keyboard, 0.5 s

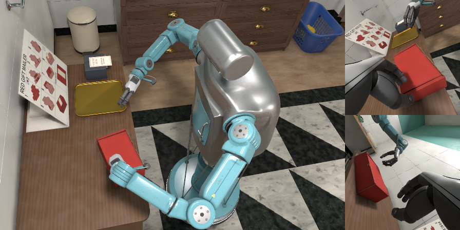R -137 1112 929, -49 71 -50, -8 -61 -79, 26, tips 15 26 124, 21 67 125, 4 67 125. L -102 1111 579, 16 98 8, 58 -3 -82, 32, tips 16 -23 124, 21 -69 125, 4 -71 125. Base. Camera 1234, 7 78 62, 100 -8 0

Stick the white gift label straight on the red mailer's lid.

R> a15 f2 w84 k10 e12 j4 x1 L> d8 r4 s8 i1 e6 j1 z4 thumb -1 2 0 index 0 -3 1 middle 0 -1 1
